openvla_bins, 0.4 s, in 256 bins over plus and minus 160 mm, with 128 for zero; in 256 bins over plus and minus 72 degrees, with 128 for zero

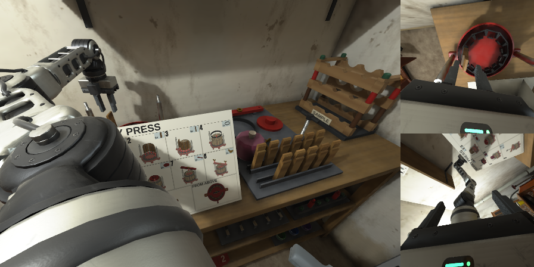R 75 175 178, -73 -50 47, -41 87 29, 110. L -359 -98 655, -1 79 62, 100 3 -3, 36. Base. Head 57 38. Camera 521, 0 -79 -61

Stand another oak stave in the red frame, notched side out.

128 128 128 128 128 128 255 205 122 110 129 141 137 84 128 128 128 128 128
